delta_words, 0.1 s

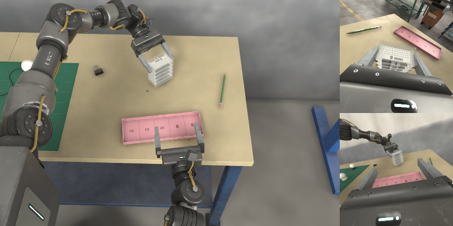R 25 860 521, -13 0 99, 99 0 13, 110. L -30 918 841, 53 42 -74, -81 0 -59, 90. Camera 1009, 0 83 56, 100 0 0

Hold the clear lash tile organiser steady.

R right 0 L up 1 tipaway 0 close 10
